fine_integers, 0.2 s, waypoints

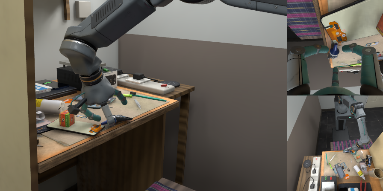R 723 48 25, 7 -43 -90, 86 -43 27, 75, tips 0 -27 133, 23 15 138, -71 42 146. Camera 166 614 341, 57 -76 -29, -79 -61 3
72289,4769,2463,23403,13713,-2233,7510,0,-2655,13329,2306,1524,13790,-7097,4200,14646

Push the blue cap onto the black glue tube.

72067,4855,6087,23405,13713,-2240,10155,0,-4721,14599,4109,2433,14651,-7079,4121,14639
